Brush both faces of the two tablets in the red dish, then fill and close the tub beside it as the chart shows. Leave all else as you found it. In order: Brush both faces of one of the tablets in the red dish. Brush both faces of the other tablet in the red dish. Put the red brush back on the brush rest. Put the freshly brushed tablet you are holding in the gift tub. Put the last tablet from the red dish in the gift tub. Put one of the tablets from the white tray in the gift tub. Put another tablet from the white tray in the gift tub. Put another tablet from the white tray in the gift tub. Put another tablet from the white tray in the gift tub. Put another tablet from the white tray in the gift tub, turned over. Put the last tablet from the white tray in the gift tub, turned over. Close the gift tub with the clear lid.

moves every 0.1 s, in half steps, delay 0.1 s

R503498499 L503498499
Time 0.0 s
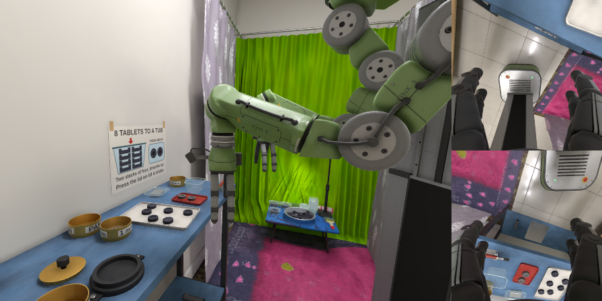C508 R540544464500600500508500400126t518426647i518574647m482574647r482426647e596505417 L498554382500600500492500600126t518574647i518426647m482426647r482574647e563507344

hold
hold
L501500498
Le504490497
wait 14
R505500513506494496500t500502500i500499500m500499500r500501500 L494498486498498504500t500498500i500502500m500502500r500498500
R508498535514486494500t500507500i500493500m500493500r500507500 L484500468495496506500t500493500i500507500m500507500r500493500
R508494571527474486500t500512500i500488500m500488500r500512500 L468500442489494513500t500488500i500512500m500512500r500488500
R511490601538464476500t500511500i500489500m500489500r500511500 L452500419486492520500t500489500i500511500m500511500r500489500
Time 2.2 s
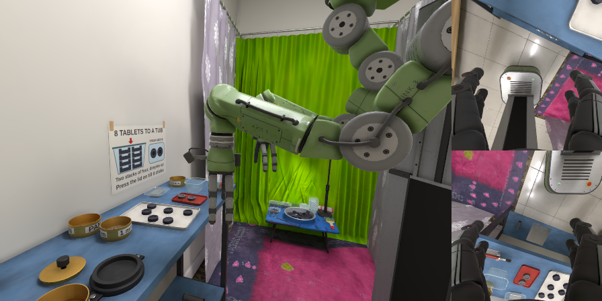C508 R540544468503600505513504401126t518429647i518572647m482572647r482428647e595505418 L496554379498600498490502600126t518571647i518429647m482429647r482571647e563507343

R508478626549452468500t500509499i500490499m500490499r500510499 L439498395481488526500t500491500i500511500m500511500r500489500
R501464640556442463500t500506500i500489500m500489500r500511500 L437494381477488529500t500494500i500511500m500511500r500489500
R490446640558438459500t500505500i500489500m500489500r500511500 L438486375475488530500t500495500i500511500m500511500r500489500
R477430631559438455500t500505500i500488500m500488500r500512500 L444480373473488529500t500495500i500511500m500511500r500489500
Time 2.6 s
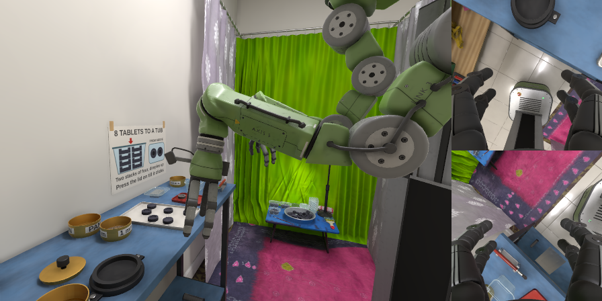C508 R542540496516590540549528417099t518442646i518557647m482557647r482443647e589506423 L483554357482597484482513597100t518559647i518443647m482443647r482557647e565509338

R460416620558436453500t500506500i500489500m500489500r500511500 L449472371472490531500t500494500i500511500m500511500r500489500
R444404606557434450500t500507500i500489500m500489500r500511500 L453464371469492532500t500492500i500511500m500511500r500489500
R428398585558436448500t500508500i500488500m500488500r500512500 L458454371467492531500t500492500i500512500m500512500r500488500
R412394567559436446500t500509500i500488500m500488500r500512500 L461446373467494531500t500491500i500512500m500512500r500488500
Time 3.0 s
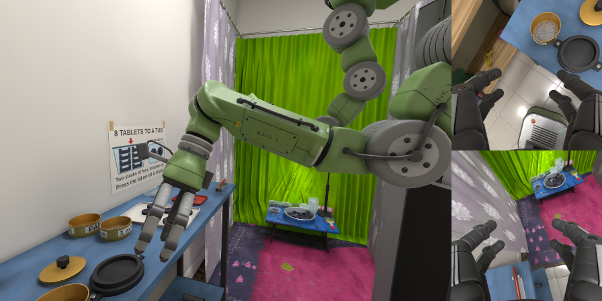C508 R533523523513560579589528464079t518448647i518544647m482544647r482456647e583507428 L471548329464586463470527592079t518551647i518456647m482456647r482544647e567510333

R400392545559438446500t500509500i500488500m500488500r500512500 L466438377466496530500t500491500i500512500m500512500r500488500
R390396525557438445500t500509500i500488500m500488500r500512500 L471428381464498529500t500491500i500512500m500512500r500488500
R383402499556440447500t500511500i500488500m500488500r500512500 L474420388462502528500t500490500i500512500m500512500r500488500
R379408479557442450500t500512500i500489500m500489500r500511500 L478412394461504530500t500488500i500506500m500506500r500494500
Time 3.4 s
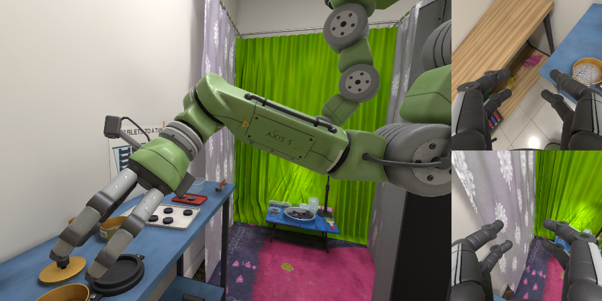C508 R511499535488521597599493513055t518459647i518530647m482530647r482470647e579507430 L463534302449565443460541582055t518540647i518469647m482469647r482531647e569511328

R376418458559444451500t500512500i500494500m500494500r500506500 L481400402457508530500t500488500i500506500m500506500r500494500
R376426440558446453500t500512500i500496500m500496500r500504500 L482392414455512529500t500487500i500504500m500504500r500496500
R379436424559446455500t500503499i500495498m500495498r500505498 L481382429451518528500t500496499i500508498m500508498r500492498
R385448411558448457500t500511496i500480493m500480493r500520493 L481378447448524526500t500487495i500521492m500521492r500479492
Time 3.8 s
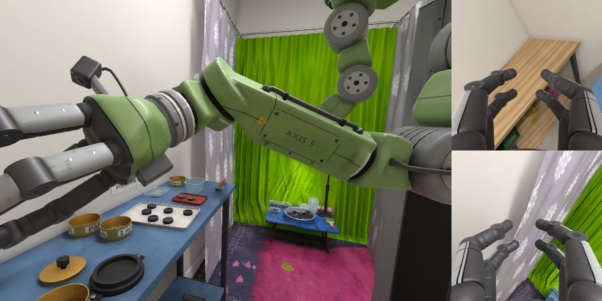C508 R483481527452492588577448537031t518474647i518521647m482521647r482479647e576505432 L457513280435533431454555570032t518526647i518478647m482478647r482522647e573512324

R405464407553456463500t500504500i500499500m500499500r500501500 L484388474449528522500t500498500i500502500m500502500r500498500
R424476413547462472500t500506499i500494498m500494498r500506498 L484404497455530516500t500490498i500509497m500509497r500491497
R433484412544462473500t500514496i500487494m500487494r500513494 L483412512456532512500t500503502i500489504m500489504r500511504
R435488400547460472500t500500501i500507502m500507502r500493502 L481418535452540508500t500502501
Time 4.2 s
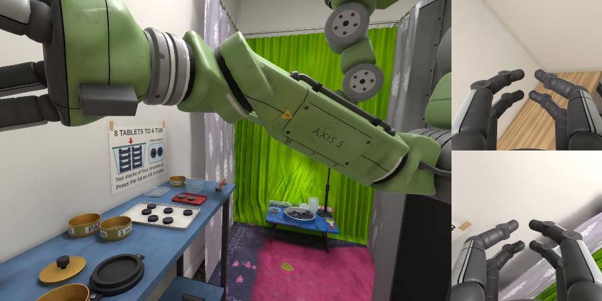C508 R461472508424480561546417530016t518481646i518513645m482513645r482487645e574500432 L453488274420499440458571556015t518519645i518488644m482488644r482512644e575513322

R435492386551458472500 L479426558447550503500
R438504370558454472500 L481446582445558498500
R445514356560450471500 L484468608443564490500
R457528350563448470500e489508499 L491502620443574479500e534302499
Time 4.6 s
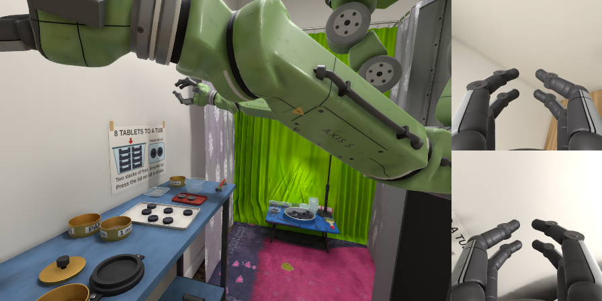C508 R446471483406480528522403504019t518482646i518517646m482517646r482483646e574483431 L447473286406482471471588538024t518520646i518480647m482480647r482520647e577511320

R470540350564448473500e487544498 L503536637439594466500e520336490
R484550353566446474500e487530498 L513576684428618441500e508376488
R498550352567444477500e490508502 L520636716422628405500e499390488
R515558354569442480500 L544702694416614380500e491412491
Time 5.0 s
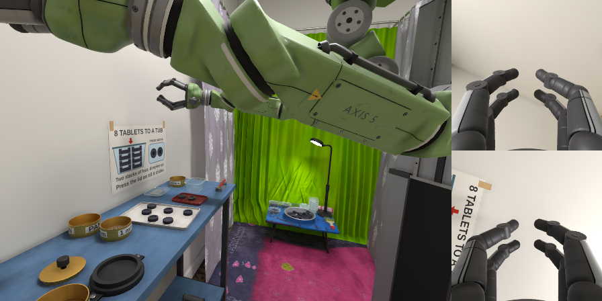C508 R438479450401496485509408463022t518481647i518519647m482519647r482481647e572486430 L446464300406466496466593516025t518520646i518480647m482480647r482520647e580496321

R529566361570438483500 L572724632419584383500e483448494
R545572371570436485500 L585676572429562412500e473476496
R557578381571434486500 L577618544442552441500
R570580396573430486500 L575596525445548449500e464488501
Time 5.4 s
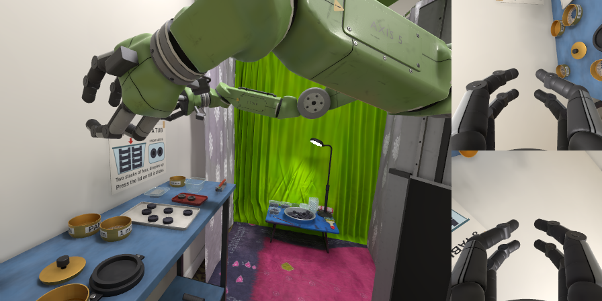C508 R444494419417525450524435428022t518481647i518519647m482519647r482481647e570485429 L458501332426543551529590467025t518521646i518480647m482480647r482520647e578485320

R580580412572428488500 L578588509442544450500
R588576433570426489500 L577574488438542450500
R591570453569424491500e486496489 L572556475434540453500e456478512
R593564474568424493500e486498487 L561536465436536458500e457484515
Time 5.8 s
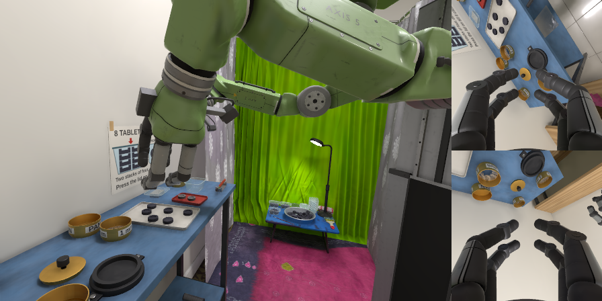C508 R462512400451562439560474425022t518481647i518519647m482519647r482481647e568484426 L475522333466585541539552424025t518521646i518480647m482480647r482520647e571481320

R590556492568424493500e490496484 L547520463441532465500e461484517
R582542509568424493500 L530506470457522475500e471486515
R578532522567422490500e491496482 L518502482472514484500
R566520529562428490500e493504483 L508500493487508494500e488498506
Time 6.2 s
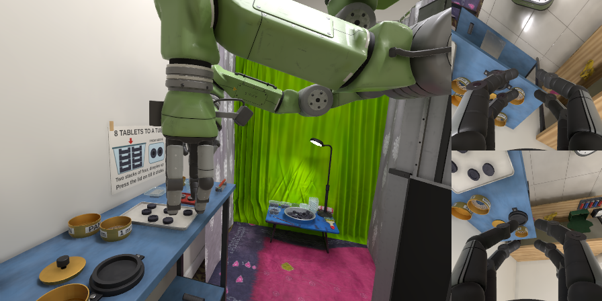C508 R481526398483590460593501463022t518481647i518519647m482519647r482481647e568483423 L486528325497600506528507404025t518521646i518480647m482480647r482520647e565478324

R553508532554438493500e499502484 L503498499496504498500
R538500527540454495500e502496487
R524498518525470494500e501498494
R514498509513484495500
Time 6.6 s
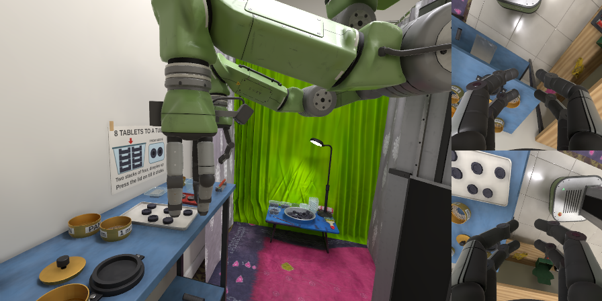C508 R492529406498600494600502508022t518481647i518519647m482519647r482481647e568484420 L487528323500600500525500403025t518521646i518480647m482480647r482520647e564478324

hold
hold
hold
hold
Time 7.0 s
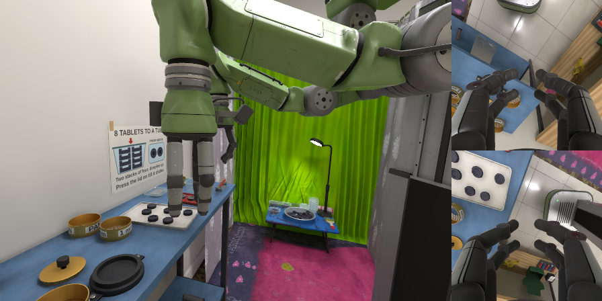C508 R494528407500600500599500515022t518481647i518519647m482519647r482481647e568484420 L487529323500600500525500403025t518521646i518480647m482480647r482520647e564478324

hold
L504498500
R504498500 L504498500
L504498500
hold
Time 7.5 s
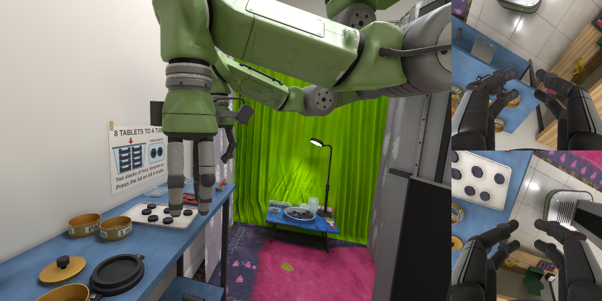C508 R494528407500600500599500515022t518481647i518519647m482519647r482481647e568484420 L487528323500600500525500403025t518521646i518480647m482480647r482520647e564478324

hold
hold
R502506501 L502504501
R502516501e500520500 L502516501e497518501
R503530499e500534500 L503530499e497534501
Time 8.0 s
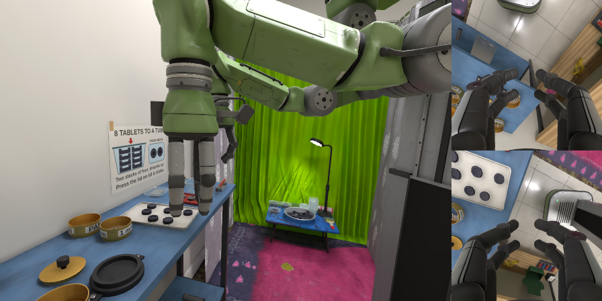C508 R494529407500600500599500515022t518481647i518519647m482519647r482481647e568484420 L488529323500600500525500403025t518521646i518480647m482480647r482520647e564478324

R503542499e500546500 L503542499e498544499
R502550501e500550500 L502550501e498548499
R502556501e502552501 L502556501e500552500
R502552501e500550500 L503552499e498550499
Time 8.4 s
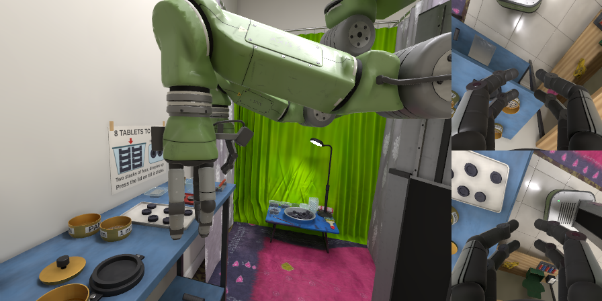C508 R494538407500600500599500515022t518481647i518519647m482519647r482481647e568493420 L488538323500600500525500403025t518521646i518480647m482480647r482520647e564487324

R503546499e500548500 L503546499e498546499
R503540499e500544500 L502540501e497544501
R503540499e500544500 L502540501e497544501
R502542501e500544500 L502542501e497544501
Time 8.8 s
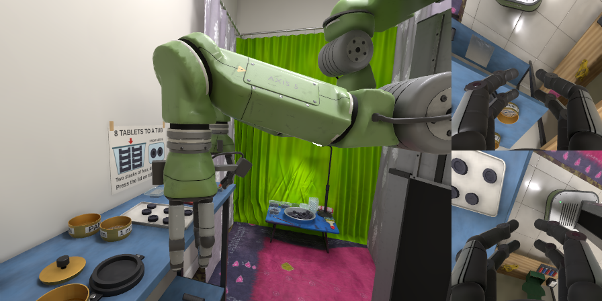C508 R494549407500600500599500515022t518481647i518519647m482519647r482481647e568504420 L488549323500600500525500403025t518521646i518480647m482480647r482520647e564498324

R502542501e500544500 L503542499e498542499
R502542501e500542500 L503540499e498542499
R501534498e498538499 L502534501e497538501
R503520499e498528499 L502522501e496530500
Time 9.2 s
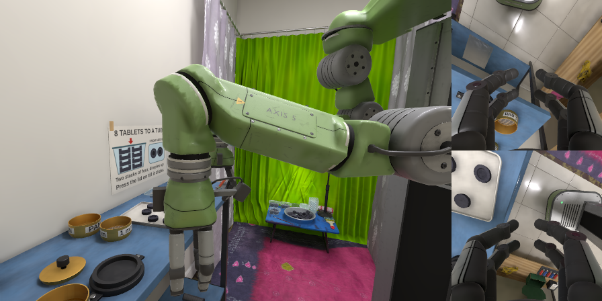C508 R494558407500600500599500515022t518481647i518519647m482519647r482481647e568513420 L488558323500600500525500403025t518521646i518480647m482480647r482520647e564507324

R502506501
hold
hold
hold
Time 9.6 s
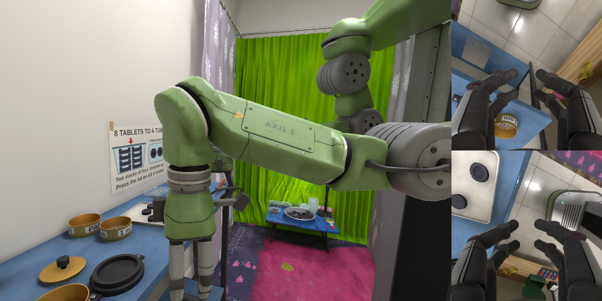C508 R494561407500600500599500515022t518481647i518519647m482519647r482481647e568516420 L488561323500600500525500403025t518521646i518480647m482480647r482520647e564511324

hold
hold
R503500499 B502494496
B504484490
B507474484
